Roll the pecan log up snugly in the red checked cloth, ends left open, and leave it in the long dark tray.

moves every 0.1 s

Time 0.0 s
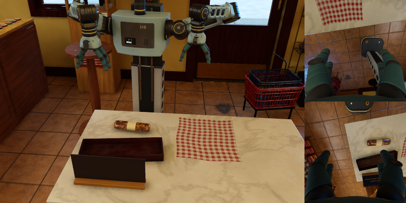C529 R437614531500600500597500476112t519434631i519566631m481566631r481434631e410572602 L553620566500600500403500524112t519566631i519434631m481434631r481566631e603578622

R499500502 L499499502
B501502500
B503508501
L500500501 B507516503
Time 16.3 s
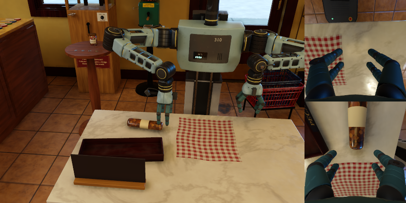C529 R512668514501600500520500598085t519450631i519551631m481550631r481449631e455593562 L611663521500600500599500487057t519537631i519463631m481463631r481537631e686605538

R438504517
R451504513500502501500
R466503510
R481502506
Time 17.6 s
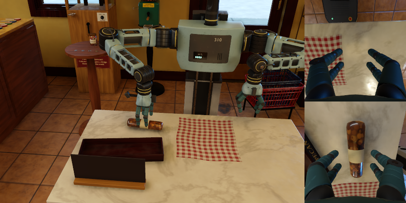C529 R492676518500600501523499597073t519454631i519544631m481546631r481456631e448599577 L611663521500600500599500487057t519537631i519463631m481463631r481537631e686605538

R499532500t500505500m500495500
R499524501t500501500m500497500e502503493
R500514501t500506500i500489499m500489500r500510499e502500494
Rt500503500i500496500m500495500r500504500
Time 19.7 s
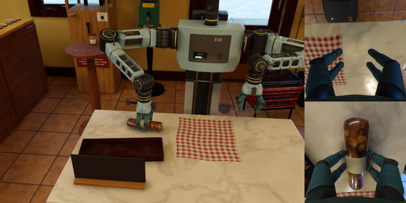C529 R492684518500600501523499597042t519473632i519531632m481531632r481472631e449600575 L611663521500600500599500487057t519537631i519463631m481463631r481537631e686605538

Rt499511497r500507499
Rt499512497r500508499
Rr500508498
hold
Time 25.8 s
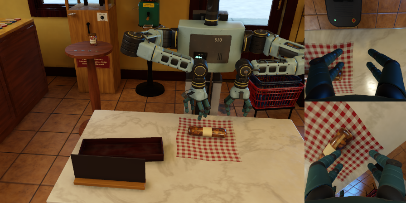C529 R551668521500600499435501576063t519460631i519540631m481539631r481460631e480592538 L600672528500600500599500488057t519537631i519463631m481463631r481537631e676608528

R476509539501451500500 L487513512
R476511539501452501500 L488513512
R478515536501455501500 L489512510
R481518532500461500500 L491510508
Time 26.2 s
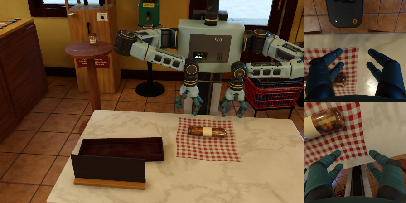C529 R543672533500600500406500533063t519460631i519540631m481539631r481460631e472593543 L596676531500600500599500487057t519537631i519463631m481463631r481537631e672611525

R487519523500472500500 L493508506
R492517515500482500500 L495505505
R496512508 L497503503
hold
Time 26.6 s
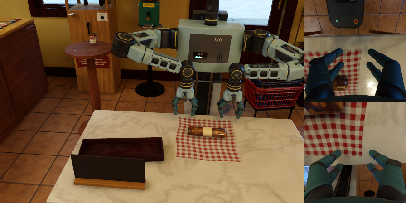C529 R540677538500600500401500513063t519460631i519540631m481539631r481460631e469595545 L595677532500600500599500487057t519537631i519463631m481463631r481537631e670613524

hold
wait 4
R501500500 L501499501
hold
hold
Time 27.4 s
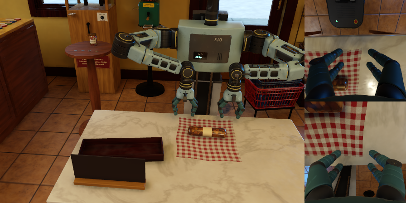C529 R540678538500600500401500513063t519460631i519540631m481539631r481460631e469596545 L595677532500600500599500487057t519537631i519463631m481463631r481537631e670613524

R500499500
hold
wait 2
R504503504501501500500t500512500i500489500m500489500r500512500 L497504503501498500500t500495500i500505500m500505500r500495500
R507507507502502500500t500506500i500491500m500491500r500509500 L493508507503496500500
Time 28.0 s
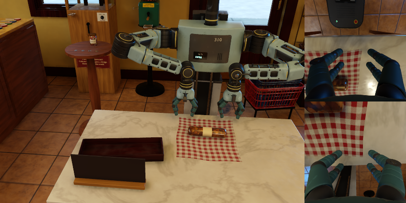C529 R541678538500600500401500513053t519466631i519535631m481535631r481465631e469596545 L594678532500600500599500488053t519535631i519465631m481465631r481535631e670613524

R511514510504504500500t500503500i500496500m500496500r500504500e512508489 L490514510504493500500t500495500i500505500m500505500r500495500
R512519511504504500500t500505500i500495500m500495500r500505500e515510487 L488518511504492499500t500495500i500505500m500505500r500495500
R510519510504504500500t500510499i500487498m500488498r500513498 L490518509503493499500t500499500i500501500m500501500r500499500
R506515507t500504500i500496500m500496500r500504500 L494515507t500493499i500510498m500510498r500489498
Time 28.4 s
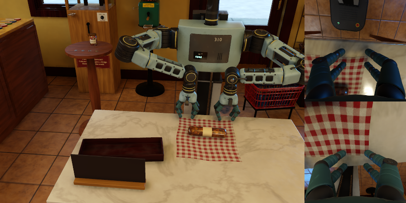C529 R544683541500600505402499518037t519473631i519526631m481526630r481474631e473599541 L591683535501600505600499496045t519530631i519469631m481469631r481531631e665616522

R503509505t500507499i500489498m500489498r500511498 L497509504501498500500t500498500i500503500m500503500r500497500
Rt500498501i500503501m500503501r500497501 Lt500493499i500510498m500510498r500490498
Lt500501501i500498501m500499501r500502501
Rt500497501
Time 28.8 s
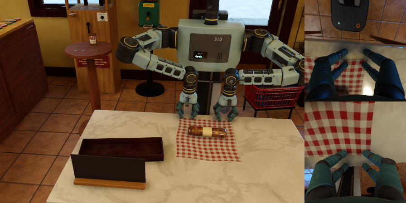C529 R545684542501600505402500518035t519474631i519525631m481526631r481474631e474600540 L590685536501600505600500497035t519526631i519475630m481474630r481524630e664618522

Rt500497500r500497500 Li500496501r500505501
Ri500503500 Lm500497501r500505501
R501502500t500504500i500495500m500495500r500505500 L499502501t500494500i500505500m500503501r500497501
R504501500 L497502501i500505500
R506501500m500495500 L495502502t500494500i500505500m500504501
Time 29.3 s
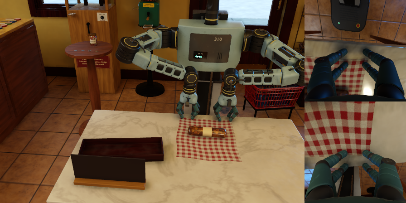C529 R545684541500600505402500518032t519475631i519523631m481525631r481476631e475600540 L590684536501600505600500497032t519523631i519475631m481475631r481525631e664618521

R506502500t500504500i500495500m500495500r500505500 L494503502t500494499i500505500m500504500r500495500
R505502500t500504500i500495500m500495500r500505500 L494503502t500494499i500505500m500504500r500495500
R504501500t500503501m500495500r500505500 L495503502t500495500i500505500m500504500
R504501500t500503501i500496500m500495500r500505500 L496502502t500496500i500505500m500503501r500496500
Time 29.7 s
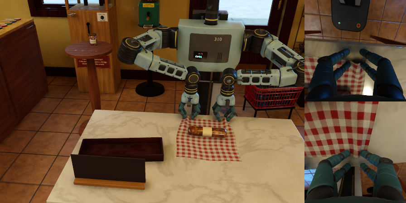C529 R547684541500600505402499518021t519482630i519519631m481519631r481481631e476600539 L588684536501600505600499498019t519516631i519481631m481481630r481521631e662618520

R504501500t500503501i500496500m500495500r500505500 L496502502t500496500i500505500m500503501r500496500
R505502500t500504500i500496500m500495500r500505500 L495502501t500495500i500505500m500503501
R504502500t500504501i500496501m500495500r500505500 L495502502t500496500i500505500m500503501r500496501
R504501500t500503501i500496501m500495500r500505500 L496502502t500496500i500505500m500503501r500502501
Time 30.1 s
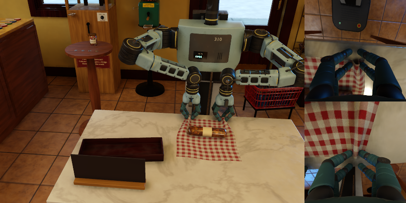C529 R549684541500600505402499518011t519487630i519514631m481514631r481487631e478601538 L587684536501600505600499497009t519511631i519486631m481487630r481517630e660619520

R503501501t500503501i500496500m500495500r500505500 L497502502t500495500i500505500m500503501
R503502501t500504500i500495500m500495500r500505500 L497502501i500505500m500503501
Rt500505500i500495500m500495500r500505500 Lt500495500i500505500m500503500
Rt500504500i500495500m500495500r500505500 Lt500495500i500505500m500504500
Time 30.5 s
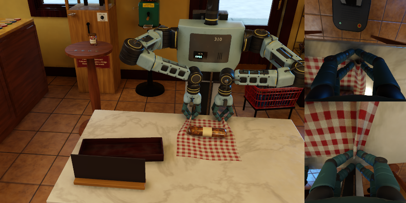C529 R550684541500600505402499518001t519492631i519509631m481508631r481492631e479601537 L586684536501600505600499498000t519506631i519492631m481491631r481519631e659619519

Rt500504500i500495500m500495500r500505500 Lt500495500i500505500
Rt500499500i500494500m500494500r500506500 Lt500495500i500506500m500504501
Rt500501500i500498499m500495499r500505499 Lt500495499i500507499m500504500
Rt500510496i500485493m500485492r500515492 L501503501i500508498m500504500
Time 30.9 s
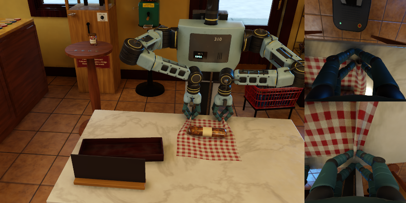C529 R549684541500600505402499518000t519492632i519508632m481507633r481494633e479601537 L585684536501600505600500497000t519505633i519493633m481493631r481520631e659619519

Rt500519490i500474484m500473482r500527482 Lt500491495i500513494m500508496r500491497
Rt500524485i500466476m500465474r500534474 Lt500483491i500524487m500519490r500479492
Rt500524486m500466475 Lt500476485i500534476m500528481r500469484
Lt500475484i500537474m500526481r500471484
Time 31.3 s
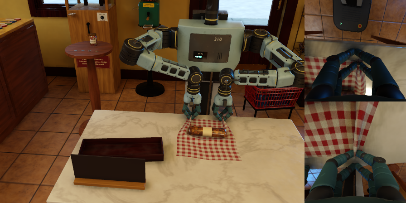C529 R550684541500600505402499518000t519493631i519508631m481505632r481496631e479601537 L585684536500600505600500497000t519503632i519493632m481498629r481513629e659619519

hold
Li500536474
R500501501 L502501501
R499497500501499500500 L503497500500502500500
R499490499501498500500 L503490499500505500500
R498476494501496499500 L502476494501508500500
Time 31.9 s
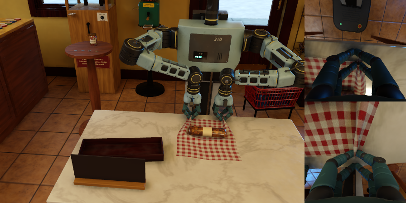C529 R549684541500600505402499517000t519493631i519508631m481505632r481496631e478600537 L586684536500600506600500496000t519503631i519493632m481498629r481513629e660619519

R497464488502495499500 L500463487502509500500
R495455477505496499500 L498454476505507499500
R494452465508498499500 L495451464508505499500
R493455454511499499500 L494453453511502499500
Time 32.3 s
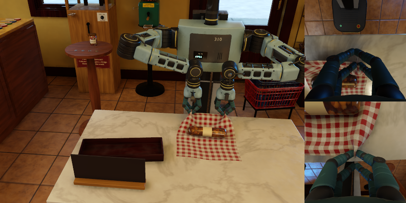C529 R548671534501600509401500513000t519493631i519508631m481505632r481496631e475595540 L585671530501599510599500487000t519503631i519493632m481498629r481513629e661612518

R493461446513500498500 L493459445513501498500
R492473439515500498500 L492472438514500498500e479488490
R491486436516500498500e523507485 L491486434515500498500e472494489
R491504437516500498500e530515481 L491504435516500498500
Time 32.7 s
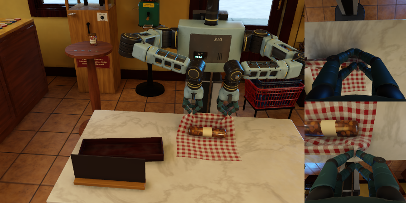C529 R546661516503597525401500513000t519493631i519508631m481505632r481496631e478594538 L583661511503597525599500487000t519503631i519493632m481498629r481513629e655608516

R492518442517500497500 L492519440517500498500
R493529455516500498500 L494530454516500498500
R495534469515500498500 L496535468514500498500
R497530483511500499500 L498531482511500498500
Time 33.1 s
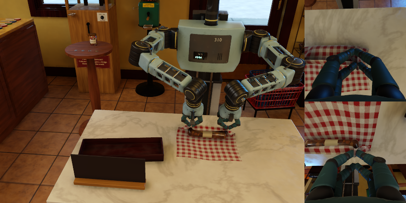C529 R544668500506590544401500513000t519493631i519508631m481505632r481496631e490602532 L581668495505590544599501487000t519503631i519493632m481498629r481513629e642612513

R498523493508500499500 L499523492508500499500
R499514498 L500514498
hold
hold
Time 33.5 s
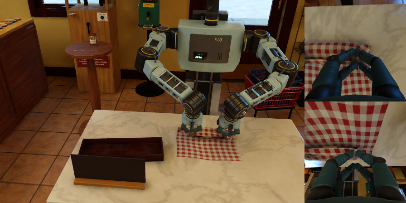C529 R544673498507586550401500513000t519493631i519508631m481505632r481496631e495607530 L580674493506586550599501487000t519503631i519493632m481498629r481513629e637615512

hold
hold
hold
R499500499498500501500t500520489i500471481m500471480r500528480 L501500499498500500500t500480487i500532478m500522484r500476486
R497501496496500501500t500502497i500491493m500492493r500508493 L501501495496500500500t500499496i500511492m500503496r500492496
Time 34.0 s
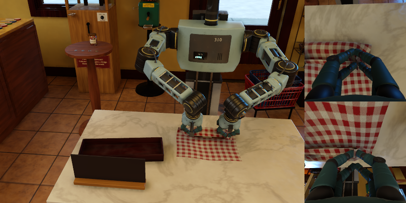C529 R544674497506587549401500513000t519493631i519508631m481505632r481495631e495607530 L580674492506587549599501487000t519503631i519493632m481498629r481513629e637616512

R495502490492500501500t500482500i500516499m500518499r500481499 L502502490492500501500t500518500i500484498m500478502r500512501
R492503484488500501500t500476500i500525500m500528500r500474500 L504503483489499501500t500529500i500475499m500469502r500520502
R489504476484500502500t500475501i500528501r500474501 L505504475484499502500i500474501m500469502r500523503
R486504469480500503500t500487500i500516500 L506504468481500502500m500483501r500514501
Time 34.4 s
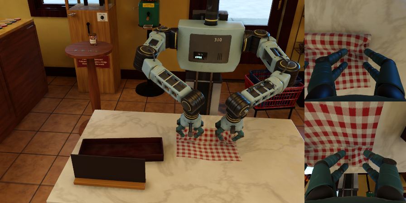C529 R541675491505593538401500513045t519468631i519530631m481529631r481472631e494606530 L582675486505592538599500487042t519530631i519472631m481470631r481530631e638615512

R483504461477500503500t500496500i500507500 L507505460477500503500r500505500
R481504455475500503500 L509504454475500503500m500499500e508491499
R481504453476500503500 L509504452476500503500
R482503455479500503500 L509502455478500503500
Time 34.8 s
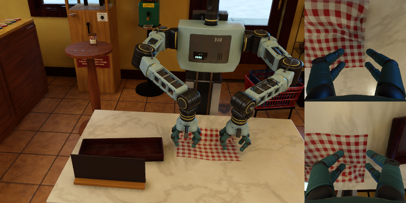C529 R535677477502599513401500513050t519467631i519533631m481533631r481467631e492604531 L584677471502599514599500487049t519533631i519467631m481467631r481533631e641612512

R485502465484500502500 L507501464483500503500
R490500475488500501500 L505500475488500502500
R494500486 L503500486
R497499494
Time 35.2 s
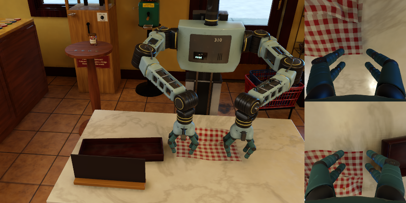C529 R532677468500600501401500513050t519467631i519533631m481533631r481467631e492604531 L586678462500600501599500487049t519533631i519467631m481467631r481533631e643612513

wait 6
R500499502
hold
hold
hold
R503503499499500501500t500505500i500495500m500495500r500505500 L497503499498497500500t500497500i500504500m500504500r500496500
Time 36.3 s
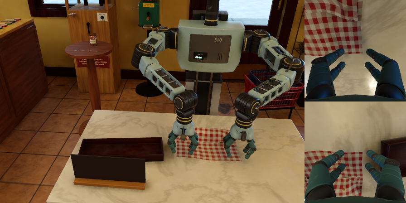C529 R532677468500600500401500513050t519467631i519533631m481533631r481467631e492603531 L586678462500600501599500487049t519533631i519467631m481467631r481533631e643612513

R505507496497499501500 L494507496497494500500t500490498i500516497m500516497r500484497
R508514492496498501500 L490514493496492500500t500496499i500506499m500506499r500494499
R509518490495498501500t500505499i500492499m500491498r500508499 L489518492495491501500t500487497i500519495m500518495r500482495
R508518492t500501500i500499500m500499500r500501500 L491518494496493501500t500502501i500495501m500496501r500504501
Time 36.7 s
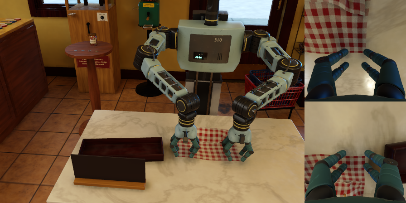C529 R534681465499600497401500511039t519472631i519528631m481527631r481472631e495605530 L583681460500600497600500494031t519525630i519478630m481478629r481522629e640613512

R505515496 L495514497r500506502
L497508500i500490502
R501504501t500499500 L499503501499499500500m500495501
R500502501499500500500 L500502501
